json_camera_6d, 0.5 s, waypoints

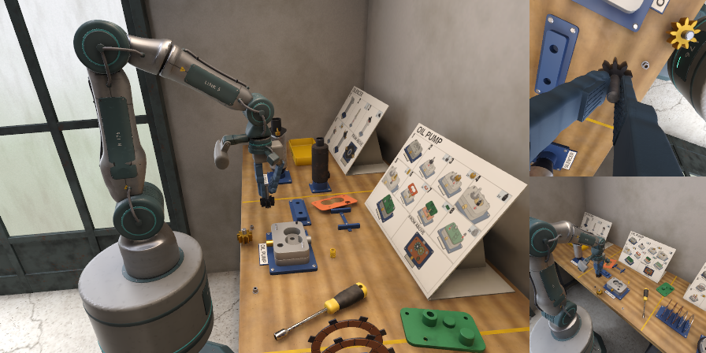R -1 45 986, 7 89 44, -98 15 -13, 11. Base. Camera 569, -7 -91 -42
{"arm": {"position": [-0.001, 0.045, 0.986], "rotation": [0.185, 0.423, -0.887, -0.980, 0.148, -0.134], "gripper": 0.011}, "base": [0.000, 0.000, 0.000]}

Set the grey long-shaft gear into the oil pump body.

{"arm": {"position": [0.052, 0.081, 0.887], "rotation": [0.096, 0.414, -0.905, -0.992, 0.113, -0.053], "gripper": 0.000}, "base": [0.000, 0.000, 0.000]}
